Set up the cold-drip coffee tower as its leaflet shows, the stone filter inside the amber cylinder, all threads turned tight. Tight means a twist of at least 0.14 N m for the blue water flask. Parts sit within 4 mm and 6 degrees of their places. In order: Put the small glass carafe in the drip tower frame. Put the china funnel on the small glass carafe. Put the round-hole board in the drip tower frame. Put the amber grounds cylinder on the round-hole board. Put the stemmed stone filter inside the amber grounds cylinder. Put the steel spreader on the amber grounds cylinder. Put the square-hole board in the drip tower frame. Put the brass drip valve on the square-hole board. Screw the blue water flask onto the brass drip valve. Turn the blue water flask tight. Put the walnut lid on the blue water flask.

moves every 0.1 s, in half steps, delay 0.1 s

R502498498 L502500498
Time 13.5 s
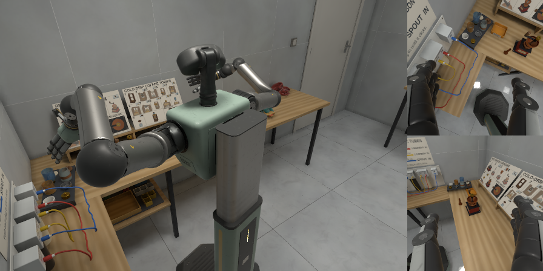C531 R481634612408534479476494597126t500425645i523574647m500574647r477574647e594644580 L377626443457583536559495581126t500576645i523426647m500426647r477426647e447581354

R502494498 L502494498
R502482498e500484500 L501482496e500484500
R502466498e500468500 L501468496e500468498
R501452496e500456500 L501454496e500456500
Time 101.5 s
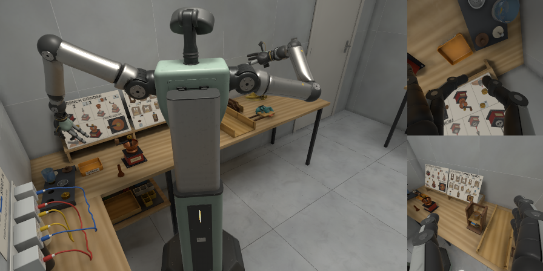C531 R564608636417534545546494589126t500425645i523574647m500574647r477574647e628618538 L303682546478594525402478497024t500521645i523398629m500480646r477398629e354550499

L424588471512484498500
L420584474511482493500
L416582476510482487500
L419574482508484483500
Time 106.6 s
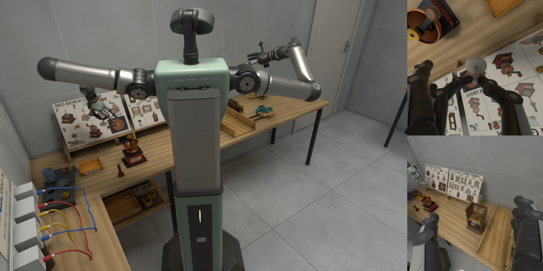C531 R564608637417534545546494589126t500425645i523574647m500574647r477574647e628618538 L342672594500594534400497508007t500513644i523422645m500489646r477422645e345572501

L629494532500510500500
L629500528502510500500
L632504525502510498500
L634506523500510498500
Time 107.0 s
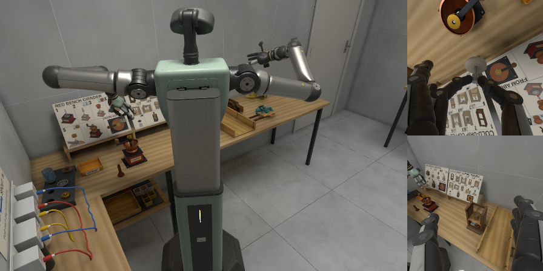C531 R564608637417534545546494589126t500425645i523574647m500574647r477574647e628618538 L371672600503594534401498515007t500513644i523422645m500489646r477423645e342582509

L630508522500508500500
L624508521500508500500e520616608
L607506517500508500500e523558602
L587502515500506500500e522512592
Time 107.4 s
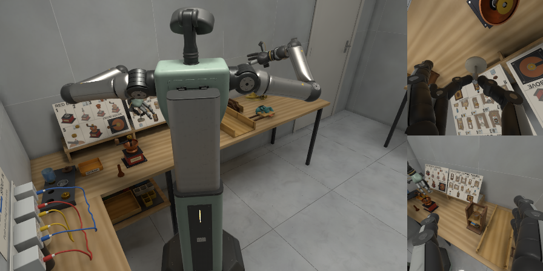C531 R564608637417534545546494589126t500425645i523574647m500574647r477574647e628618538 L398674605506594533402499521007t500513644i523422645m500489646r477423645e343609528

L574504511500504500500e520494580
L576504510500504500500e527488585
L601506513500506500500e542482612
L621508519500508500500e565482633
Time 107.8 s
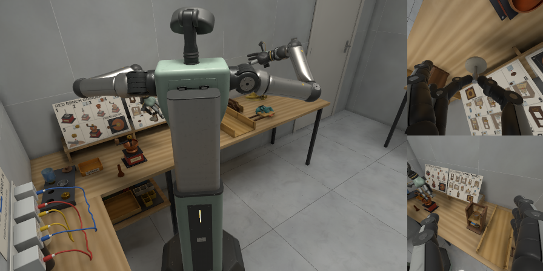C531 R564608637417534545546494589126t500425645i523574647m500574647r477574647e628618538 L416675608507594533403498524007t500513644i523422645m500489646r477423645e348609547

L632510523500510500500e586476638
L630510524500510500500e595456627
L630508526500510500500e608436619
Re500498502 L627508532500510498500e618430604
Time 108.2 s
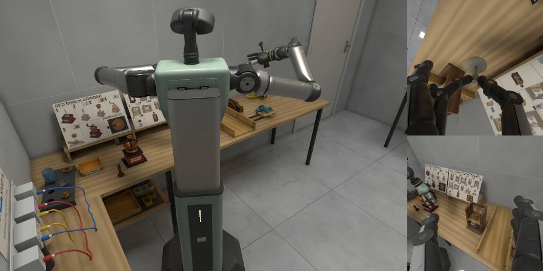C531 R564608637417534545546494589126t500425645i523574647m500574647r477574647e628618538 L445678614509594532405498531007t500513644i523422645m500489646r477423645e366603575

L622508541500512498500e622434583
L619508549500514498500e617464566
L616508560500514498500e609496551
L611508566500514498500e604510539
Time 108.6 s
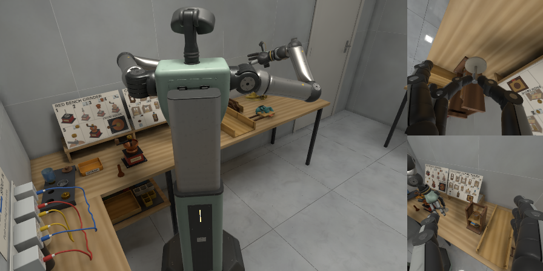C531 R564608637417534545546494589126t500425645i523574647m500574647r477574647e628618538 L472680624511594531408498539007t500513644i523422645m500489646r477423645e392590594

L608508573500516498500e603514531
L604506575502518498500
L605506579502518498500
L597506582502518498500
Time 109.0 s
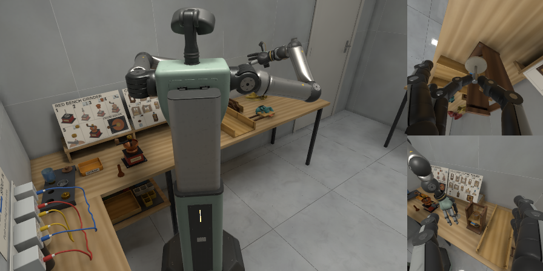C531 R564608637417534545546494589126t500425645i523574647m500574647r477574647e628619538 L497682641516594529413499550007t500513644i523422645m500489646r477423645e415592601

L569506582500514500500
L539504582500510500500
L501502570502506498500
L470502562
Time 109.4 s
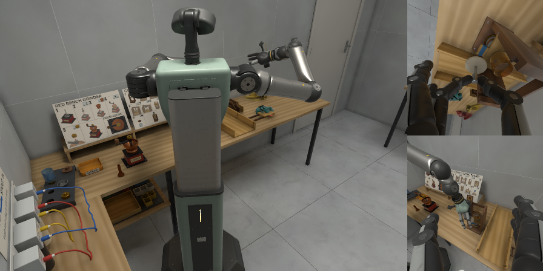C531 R564608637417534545546494589126t500425645i523574647m500574647r477574647e628619538 L511683658518595527419499558007t500513644i523422645m500489646r477423645e436595602

L453502558
L454502552e508502499
L461500543e512500500
L472498532
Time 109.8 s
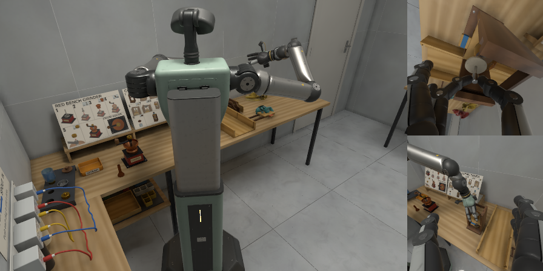C531 R564608637417534545546494589126t500425645i523574647m500574647r477574647e628619538 L502684671519594528419499558007t500513644i523422645m500489646r477423645e437596602

L486500514
hold
hold
hold
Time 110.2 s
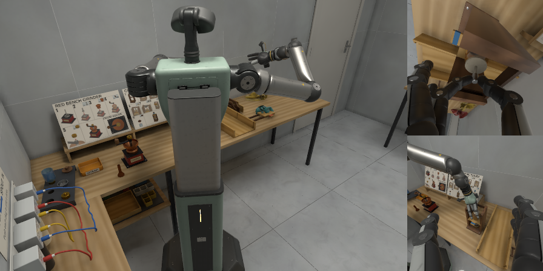C531 R564608637417534545546494589126t500425645i523574647m500574647r477574647e628618537 L500684675519594528419499558007t500513644i523422645m500489646r477423645e438596601

hold
L496498497
hold
L496498497
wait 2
L497498494500494500500
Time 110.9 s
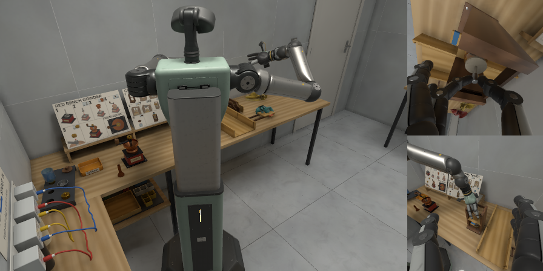C531 R564608637417534545546494589126t500425645i523574647m500574647r477574647e628618537 L499684675519594528419499558007t500513644i523422645m500489646r477423645e437596601

L497502494498488498500
L498504496498484496500
L496506499497480494500
L496512497498482496500
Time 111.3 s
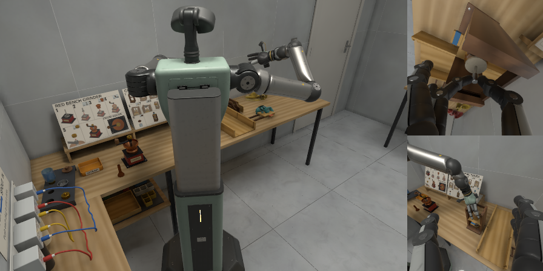C531 R564608637417534545546494589126t500425645i523574647m500574647r477574647e628618537 L499685674518594528415501552007t500513644i523422645m500489646r477423645e437597601

L497522494498488498500
L499530494
L498532496
L498532496
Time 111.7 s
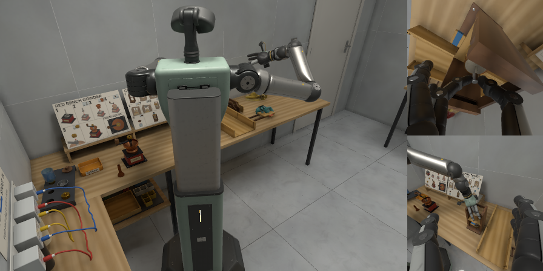C531 R564608637417534545546494589126t500425645i523574647m500574647r477574647e628618537 L499690674517594528410503544007t500513644i523422645m500489646r477423645e439600601

L498528496
L498522496
L498516496
hold
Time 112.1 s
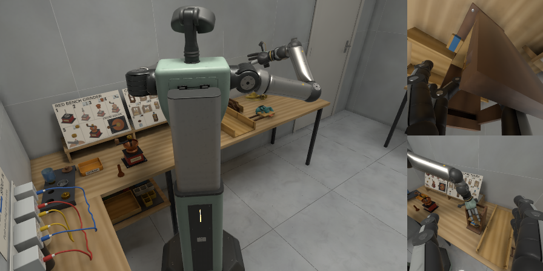C531 R564608637417534545546494589126t500425645i523574647m500574647r477574647e628618537 L499697674517595528410503544007t500513644i523422645m500489646r477423645e440605600

hold
hold
L498500496t500495498m500509496
Lt500501500m500501500
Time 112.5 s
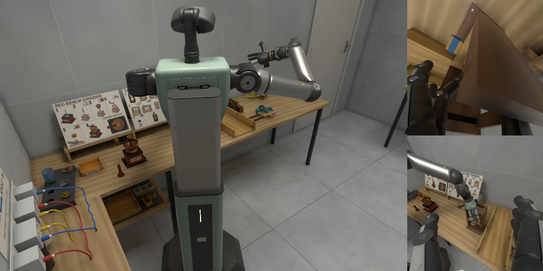C531 R564608637417534545546494589126t500425645i523574647m500574647r477574647e628618537 L499698674517594528410503544007t500513644i523422645m500489646r477423645e441605600

Lm500499500
hold
Lt500501500m500499500
hold
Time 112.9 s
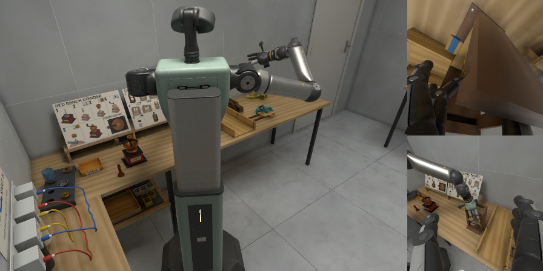C531 R564608637417534545546494589126t500425645i523574647m500574647r477574647e628618537 L499698674517594528410503544010t500514645i523422645m500487646r477423645e441605600

L497494494500500498500t500502500m500499500
L501478490m500498499
L508460481i500494497r500494497
L527462456t500501500i500486492m500499500r500486492
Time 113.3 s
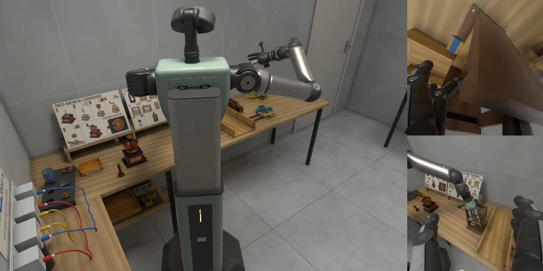C531 R564608637417534545546494589126t500425645i523574647m500574647r477574647e628618537 L499697674518594528410504544013t500516645i523422645m500486646r477423645e439604601

L541476430t500501500i500486492m500499501r500484491
L545488414t500501500i500487491r500484490
L534496407498496498500t500501500i500488491r500488492e488496502
L509518396493492495500i500490492r500492493
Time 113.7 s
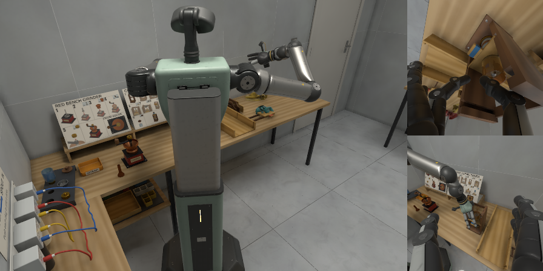C531 R564608637417534545546494589126t500425645i523574647m500574647r477574647e628618537 L507691661518594528410504544015t500517645i523408637m500484646r477407637e435602601

L480538390491488491500i500494495r500495496
L465548383489486489500i500496497r500496497
L461550382487486490500
L459550382487488490500
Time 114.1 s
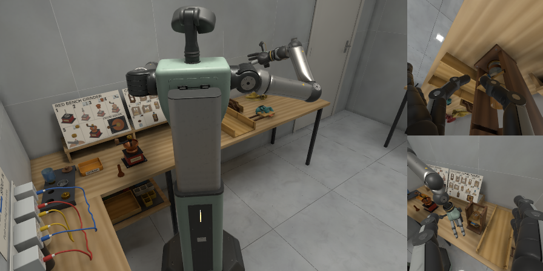C531 R564608637417534545546494589126t500425645i523574647m500574647r477574647e628618538 L505698638520595524407511536016t500517645i523399630m500484647r477400631e423607601

L455548387489488489500r500499499e433542478
L448544390489488491500e430536475
L436538393489488493500e427536469
L424534395489490495500e417534462
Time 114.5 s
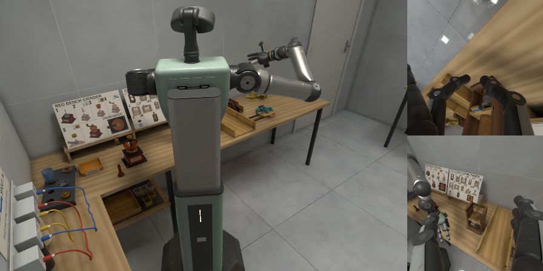C531 R564608637417534545546494589126t500425645i523574647m500574647r477574647e628618537 L496709614525595518405520526016t500517645i523397629m500484647r477397629e408616596

L417528404491490495500e416522458
L407522407492492497500
L402516414492494499500
L395510419494494501500
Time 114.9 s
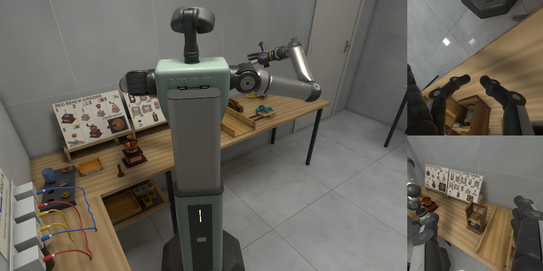C531 R564608637417534545546494589126t500425645i523574647m500574647r477574647e628618538 L478715592527595514404524517016t500517645i523397629m500484647r477397629e388622587

L394508425494494503500
L392506425494496503500e404482413
L392506425494496501500e409472401
L394506427494496501500e411470386
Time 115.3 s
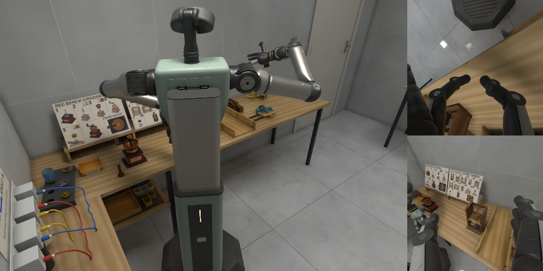C531 R564608637417534545546494589126t500425645i523574647m500574647r477574647e628618537 L454717576525596511404524512016t500517645i523397629m500484647r477397629e366620570

L392506425494496503500
L390506425494496503500
L392506427494494501500
L394506427494494501500
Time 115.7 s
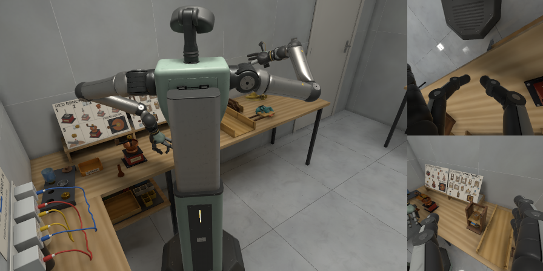C531 R564608637417534545546494589126t500425645i523574647m500574647r477574647e628618537 L431719560523597508403523508016t500518645i523397629m500484647r477397629e348613543

L392506427494496503500
L392506429494496503500
L390506431494496503500
L391506433496496502500
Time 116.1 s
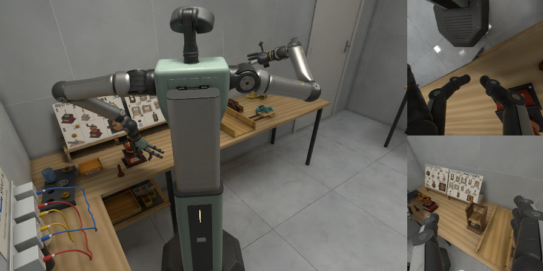C531 R564608636417534545546494589126t500425645i523574647m500574647r477574647e628618538 L407720545522598505402521503016t500518645i523397629m500484647r477397629e341600513

L389506436497496504500e515454409
L384506440495496507500e518464421
L384504446497496506500e518468439
L383502450497496508500
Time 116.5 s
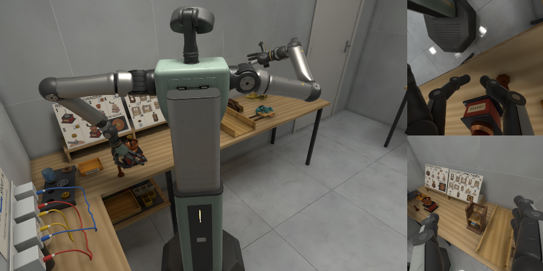C531 R564608637417534545546494589126t500425645i523574647m500574647r477574647e628618538 L382721531519598502402519500016t500518645i523397629m500484647r477397629e344590493

L377502453497498508500
L376502459497498508500
L374502462497498510500e506488485
L375500468498498512500e503498492
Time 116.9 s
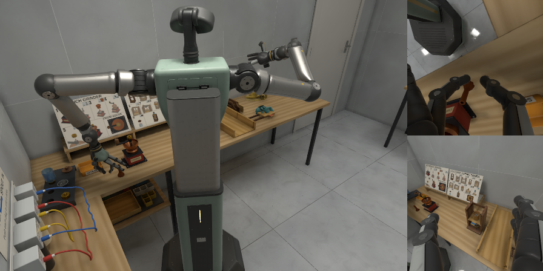C531 R564608637417534545546494589126t500425645i523574647m500574647r477574647e628618538 L355722521513599501401513497016t500518645i523397629m500484647r477397629e346584486

L375500472498500512500e499502504
L374498478500500514500e496502513
L375498482500500514500e494506515
L381496487500500514500e492514517
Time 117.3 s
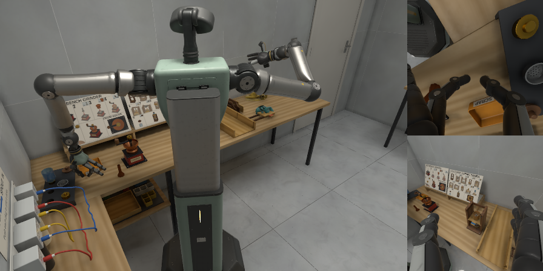C531 R564608637417534545546494589126t500425645i523574647m500574647r477574647e628618538 L328722516504600500400504497016t500518645i523397629m500484647r477397629e346584486

L392496490500500514500e492518517
L421498494502502512500e492514519
L449498494501502508500e494508517
L473498497e497506508
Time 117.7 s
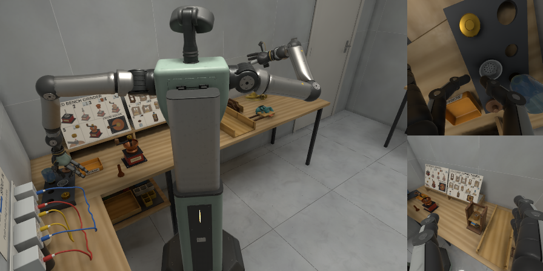C531 R563608637417534545546494589126t500425645i523574647m500574647r477574647e628618538 L305721514495600500400495497016t500518645i523397629m500484647r477397629e345587490

hold
L502498498
hold
L502498498
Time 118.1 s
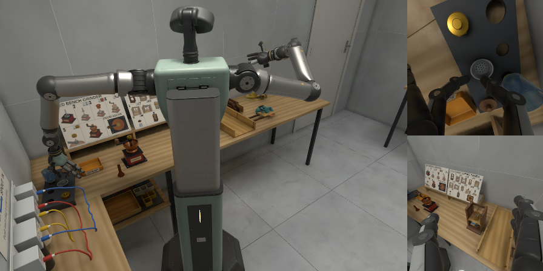C531 R564608637417534545546494589126t500425645i523574647m500574647r477574647e628618538 L301721514494600500400494497016t500518645i523397629m500484647r477397629e344588491

hold
L504498499
L504500499
L504500499
hold
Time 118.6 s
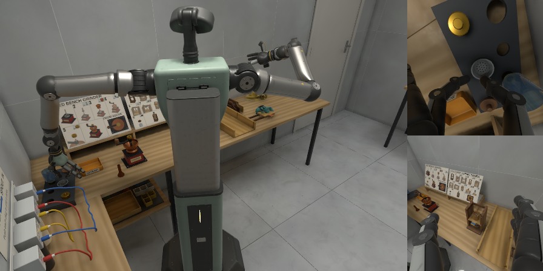C531 R564608637417534545546494589126t500425645i523574647m500574647r477574647e628618538 L301721514494600500400494497016t500518645i523397629m500484647r477397629e344588491

hold
hold
L504498499
L508498501
hold
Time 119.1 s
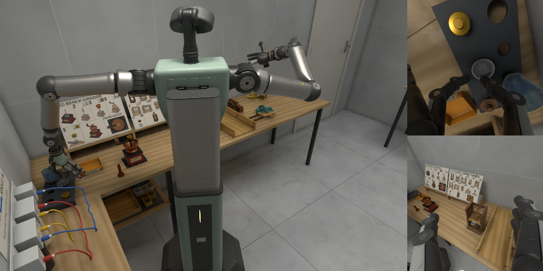C531 R563608637417534545546494589126t500425645i523574647m500574647r477574647e628618538 L302721514494600500400494497016t500518645i523397629m500484647r477397629e344587491

hold
hold
L500516498500498502500
L502534500
